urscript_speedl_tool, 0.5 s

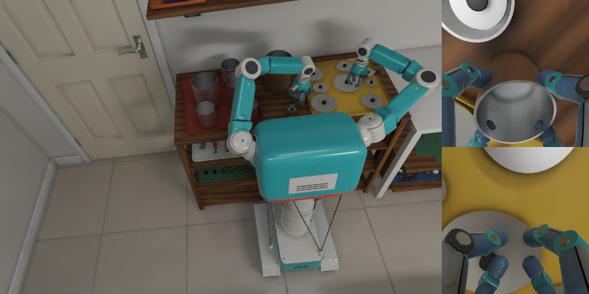R 566 1199 1243, 0 100 0, -100 0 -6, 24, tips 0 -18 123, 18 0 123, 0 19 123, -18 0 123. L 275 1212 1194, -5 99 12, -100 -5 2, 58, tips 0 35 122, 36 0 122, 0 -37 122, -36 0 122. Base. Camera 1267, -9 80 59, 99 11 0

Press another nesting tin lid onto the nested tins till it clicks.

speedl(in_tool([-0.058, -0.192, 0.005, 0.01, 0.01, 0.00]), a=5) # right
rq_move(207) # right
set_thumb([0.000, 0.000, 0.000]) # right
set_index([0.000, 0.000, 0.000]) # right
set_middle([0.000, 0.000, 0.000]) # right
set_ring([0.000, 0.000, 0.000]) # right
speedl(in_tool([0.000, 0.001, 0.001, 0.00, 0.00, 0.00]), a=5) # left
rq_move(167) # left
set_thumb([0.000, 0.000, 0.000]) # left
set_index([0.000, 0.000, 0.000]) # left
set_middle([0.000, 0.000, 0.000]) # left
set_ring([0.000, 0.000, 0.000]) # left
set_base([0.000, 0.000, 0.000])
